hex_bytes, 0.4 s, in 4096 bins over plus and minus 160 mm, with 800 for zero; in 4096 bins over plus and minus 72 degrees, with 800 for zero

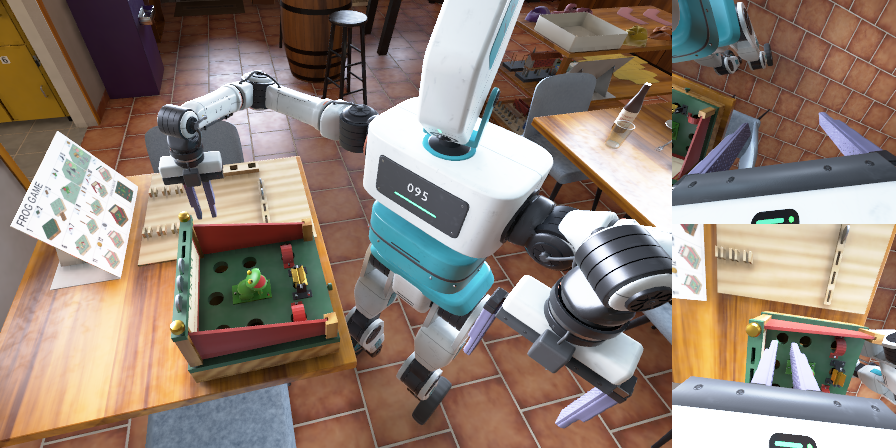R -314 675 670, -1 100 0, 97 1 22, 24. L 264 520 200, 0 100 0, 71 0 -70, 128. Base. Camera 939, 2 73 69, 100 -2 0

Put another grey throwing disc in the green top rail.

BF29D69AD800800800D04800800800800800800000800800800
